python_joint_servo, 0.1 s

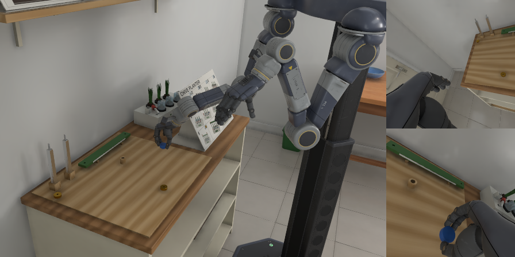R joints 15 23 -34 62 -24 -76 84, 535 -257 85, 0 0 -100, 47 -88 0, 26, tips 15 26 124, 24 67 125, 7 67 125, -9 40 61, -21 40 55. L joints -13 26 1 126 -8 -116 6, 428 146 385, 0 0 -100, -100 0 0, 96, tips 15 12 123, 21 -106 124, 4 -106 125, -13 -107 122, -28 -104 102. Torso joints 835. Base. Camera 924 1025 835, -34 -83 -45, -93 35 5
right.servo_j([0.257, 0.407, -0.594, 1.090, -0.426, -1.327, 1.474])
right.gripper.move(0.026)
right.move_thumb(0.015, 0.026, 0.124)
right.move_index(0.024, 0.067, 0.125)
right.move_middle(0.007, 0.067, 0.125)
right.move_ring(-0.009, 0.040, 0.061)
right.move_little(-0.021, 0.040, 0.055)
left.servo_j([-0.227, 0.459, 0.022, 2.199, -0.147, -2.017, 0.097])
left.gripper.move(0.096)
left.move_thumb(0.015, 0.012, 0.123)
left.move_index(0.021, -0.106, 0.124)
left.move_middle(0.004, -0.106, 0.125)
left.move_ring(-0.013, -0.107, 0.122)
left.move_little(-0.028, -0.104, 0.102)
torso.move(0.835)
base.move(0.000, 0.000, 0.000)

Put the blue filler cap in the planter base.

right.servo_j([0.311, 0.403, -0.556, 1.236, -0.428, -1.453, 1.396])
right.gripper.move(0.011)
right.move_thumb(0.016, 0.033, 0.123)
right.move_index(0.024, 0.064, 0.125)
right.move_middle(0.007, 0.065, 0.124)
right.move_ring(-0.010, 0.041, 0.060)
right.move_little(-0.021, 0.041, 0.054)
